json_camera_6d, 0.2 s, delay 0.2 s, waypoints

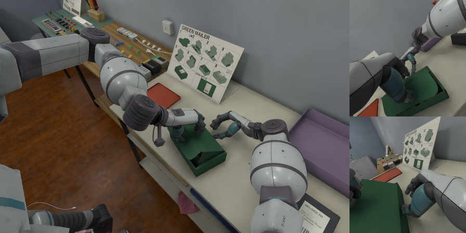R 182 62 878, -72 45 53, 1 -76 65, 36, tips 21 30 153, 30 86 155, 6 86 155. L 60 69 753, 23 57 79, -85 52 -13, 51, tips 21 -22 153, 30 -93 154, 6 -93 155. Base. Camera 778, -7 -65 -75
{"right": {"position": [0.182, 0.062, 0.878], "rotation": [-0.693, -0.477, -0.540, 0.013, -0.758, 0.652], "gripper": 0.036, "thumb": [0.021, 0.030, 0.153], "index": [0.030, 0.086, 0.155], "middle": [0.006, 0.086, 0.155]}, "left": {"position": [0.060, 0.069, 0.753], "rotation": [0.480, 0.639, -0.601, -0.847, 0.515, -0.129], "gripper": 0.051, "thumb": [0.021, -0.022, 0.153], "index": [0.030, -0.093, 0.154], "middle": [0.006, -0.093, 0.155]}, "base": [0.000, 0.000, 0.000]}

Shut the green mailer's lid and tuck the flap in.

{"right": {"position": [0.180, 0.064, 0.876], "rotation": [-0.693, -0.477, -0.540, 0.013, -0.758, 0.652], "gripper": 0.036, "thumb": [0.021, 0.030, 0.153], "index": [0.030, 0.086, 0.155], "middle": [0.006, 0.086, 0.155]}, "left": {"position": [0.066, 0.078, 0.771], "rotation": [0.481, 0.639, -0.601, -0.846, 0.517, -0.128], "gripper": 0.049, "thumb": [0.022, -0.024, 0.153], "index": [0.030, -0.094, 0.155], "middle": [0.006, -0.093, 0.155]}, "base": [0.000, 0.000, -0.001]}
